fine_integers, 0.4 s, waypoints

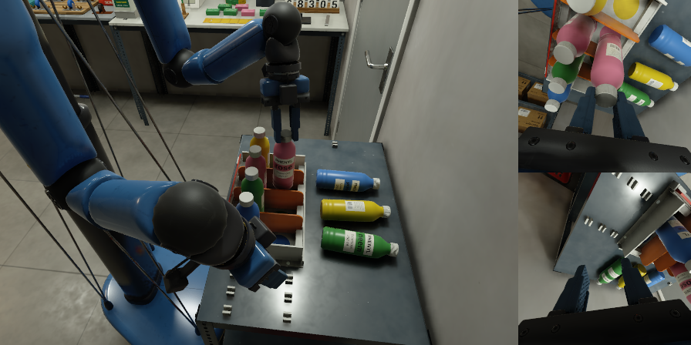R 417 -300 1054, 32 29 -90, -67 74 0, 46. L 429 4 1082, 9 -33 -94, 96 27 0, 28. Base. Camera 442 -555 1517, -9 71 -70, 99 12 -2
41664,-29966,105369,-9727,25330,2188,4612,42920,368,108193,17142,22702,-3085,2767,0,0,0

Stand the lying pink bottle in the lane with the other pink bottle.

41617,-29986,105356,-9727,25328,2189,4612,42799,268,106146,20436,20173,-3708,1800,7,1,1
